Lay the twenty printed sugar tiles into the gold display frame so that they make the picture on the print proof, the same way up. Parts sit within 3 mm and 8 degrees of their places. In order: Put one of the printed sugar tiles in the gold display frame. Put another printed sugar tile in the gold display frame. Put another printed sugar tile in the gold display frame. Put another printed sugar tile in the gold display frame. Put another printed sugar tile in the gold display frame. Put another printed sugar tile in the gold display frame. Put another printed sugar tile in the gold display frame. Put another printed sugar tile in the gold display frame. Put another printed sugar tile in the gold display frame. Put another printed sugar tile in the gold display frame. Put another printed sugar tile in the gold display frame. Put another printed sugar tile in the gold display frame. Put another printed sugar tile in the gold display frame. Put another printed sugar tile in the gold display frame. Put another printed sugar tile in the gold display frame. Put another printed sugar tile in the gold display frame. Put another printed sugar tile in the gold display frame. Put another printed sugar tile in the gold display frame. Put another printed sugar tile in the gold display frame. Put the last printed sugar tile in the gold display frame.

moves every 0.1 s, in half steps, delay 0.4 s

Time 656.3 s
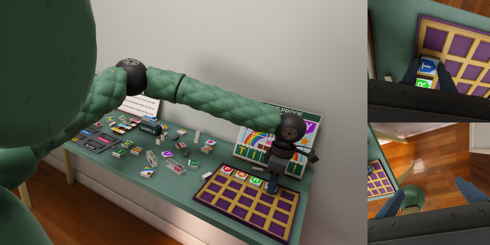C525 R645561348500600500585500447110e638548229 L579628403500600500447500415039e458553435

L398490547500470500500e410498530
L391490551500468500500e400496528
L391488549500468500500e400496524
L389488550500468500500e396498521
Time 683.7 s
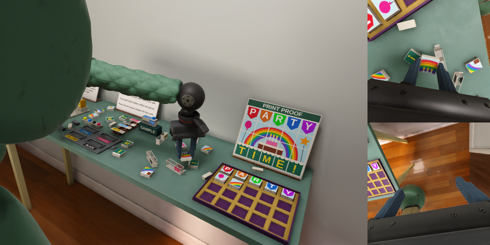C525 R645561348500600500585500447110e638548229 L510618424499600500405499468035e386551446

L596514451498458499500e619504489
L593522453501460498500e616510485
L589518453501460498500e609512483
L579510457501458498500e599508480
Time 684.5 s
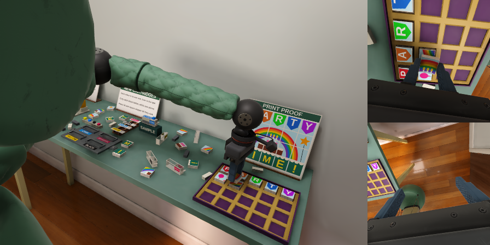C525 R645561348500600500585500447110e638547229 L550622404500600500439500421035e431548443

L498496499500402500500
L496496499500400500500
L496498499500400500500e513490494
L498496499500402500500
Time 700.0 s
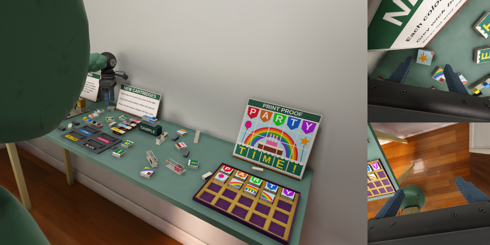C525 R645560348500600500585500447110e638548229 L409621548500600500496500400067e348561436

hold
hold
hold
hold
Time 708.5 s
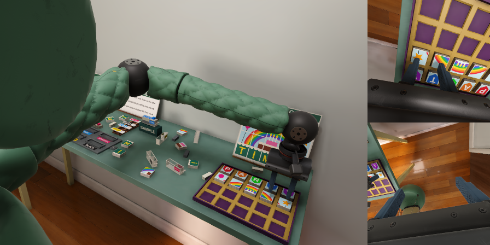C525 R645561348500600500585500447110e638547229 L576621390500600500412500547039e460553434

L401490571500478500500e402506523
L402490569500478500500e399506520
L402492569499480502500e403506514
L401494571499480502500e404508511
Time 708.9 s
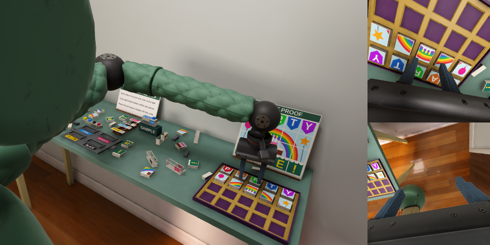C525 R645561348500600500585500447110e638547229 L557621404500600500406500534047e439552442

L401496571500480500500e403510506
L401496571500478500500e400510503
L401496571500478500500e404508498
L401494571499478502500
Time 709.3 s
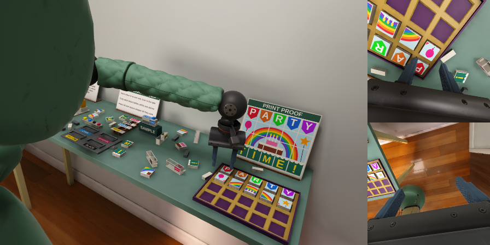C525 R645561348500600500585500447110e638548229 L537619419500600500402500519047e416551446

L399496570501478503500
L399498570502478501500e407516489
L402498569500480500500e415510485
L401496571500480500500e413514482
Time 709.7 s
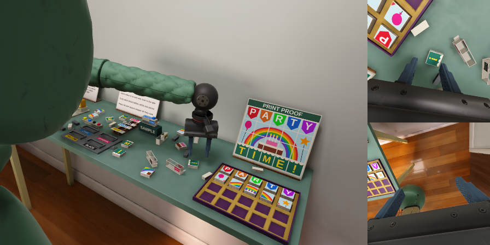C525 R645561348500600500585500447110e638548229 L517619433501600500400501504047e394552447

L401496571500478500500e420514480
L401496571500478500500e421516478
L401498571500478500500e430512477
L402498569500480500500e434516476
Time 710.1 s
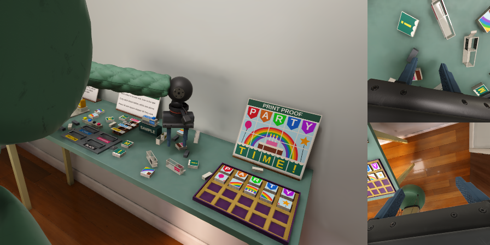C525 R645561348500600500585500447110e638548229 L497619447500600500401500489047e373554444

L401498571502480501500e437514475
L402500569502478501500e443512475
L401500571500478500500
L401500571500478500500
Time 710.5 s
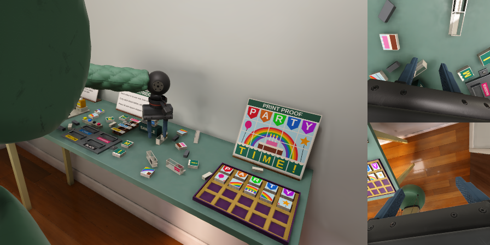C525 R645561348500600500585500447110e638548229 L477619462500600500404500473047e355557439

L404498569499480502500
L402500569499480502500e463510479
L402500569502478501500e466508481
L402500569502478501500e470508482
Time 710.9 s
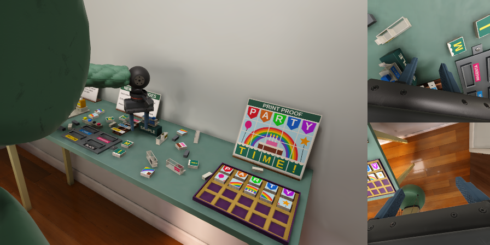C525 R645561348500600500585500447110e638548229 L458619477501600500409501459047e340559432

L402500569500478500500e472512482
L404500568500480500500e481508487
L404500568502480501500
L404500569502478501500
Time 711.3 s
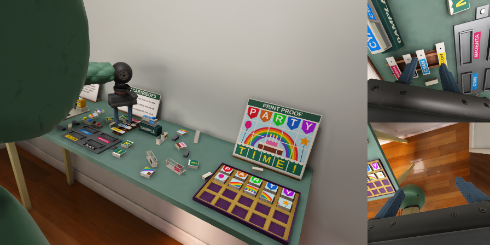C525 R645560348500600500585500447110e638548229 L435620493500600500417500444047e328562425

L404500568502478501500
L407500566502478501500e498504499
L415498561502480501500e503500503
L431496549500478500500e507498504
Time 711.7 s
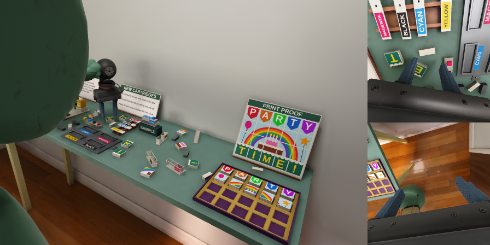C525 R645561348500600500585500447110e638548229 L418620506500600500425500434047e323564422

L451498533499480502500
L474498517501486503500
L492494504502496501500
hold
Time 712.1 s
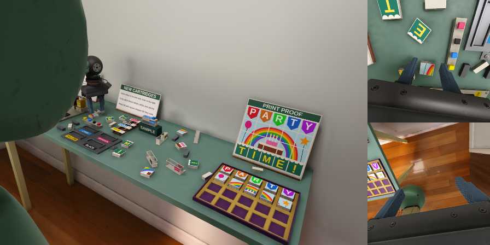C525 R645560348500600500585500447110e638548229 L399621520501600500437500422047e320565420

hold
hold
hold
hold
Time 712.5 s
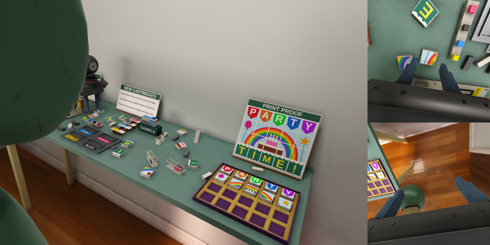C525 R645560348500600500585500447110e638548229 L395621523500600500442500419047e320565420

L503496497
hold
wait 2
L501520498
L501544498500502500500
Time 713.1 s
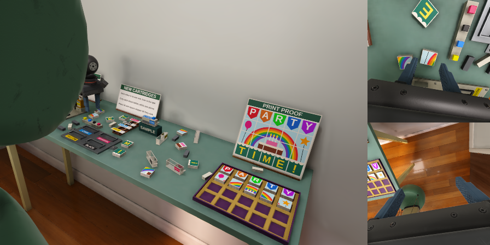C525 R645560348500600500585500447110e638548229 L395621522500600500442500419047e320565420

L501546498
L501528498500502500484
hold
hold
hold
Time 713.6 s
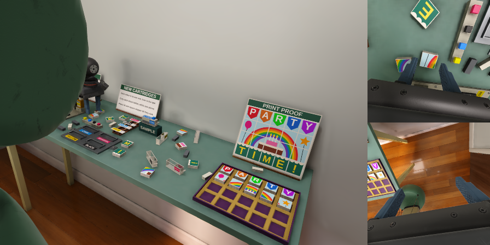C525 R645560348500600500585500447110e638548229 L396625522500600500441500419047e320566420

L501494498
hold
L501494498500500500495
L501490498
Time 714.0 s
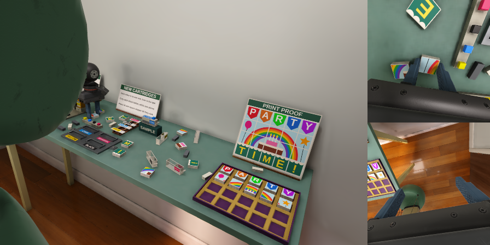C525 R645560348500600500585500447110e638548229 L396629522500600500441500420035e320567420

L501482498
L499464497
L502448494500498500500
L522450478500490500500e509482505
L545464458500482500500
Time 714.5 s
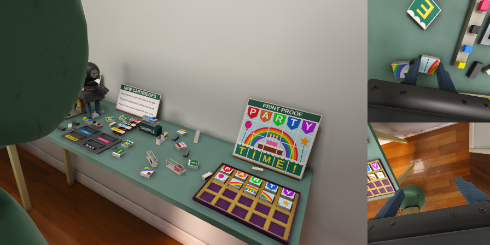C525 R645560348500600500585500447110e638548229 L396629523500600500441500420035e320567420

L569478438500476500500
L581490427500472500500
L589494420500472500500
L590492418500472500500e522488516
